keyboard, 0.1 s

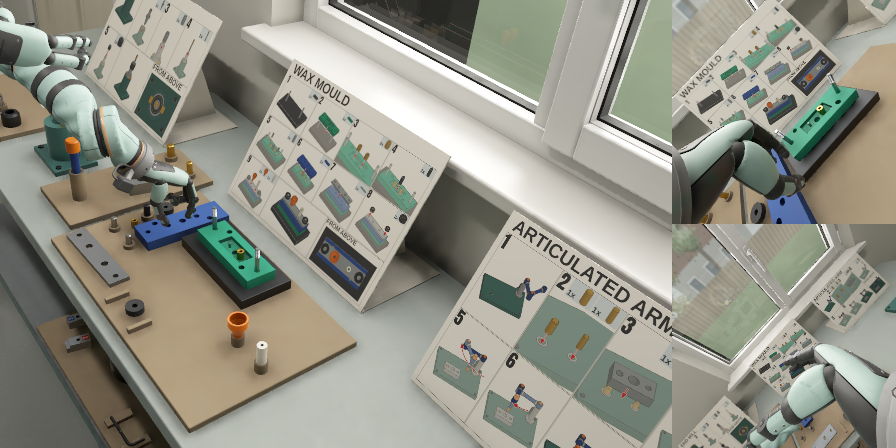R -304 326 782, -8 18 98, 92 40 1, 81, tips 13 -10 103, 18 89 104, 3 90 105. L -206 730 992, 7 100 -4, -84 3 -54, 16, tips 13 -19 104, 13 -60 105, 5 -36 62. Camera 827, 5 59 81, 100 -9 0

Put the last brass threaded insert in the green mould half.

L> a17 f7 w13 i2 e1 j2
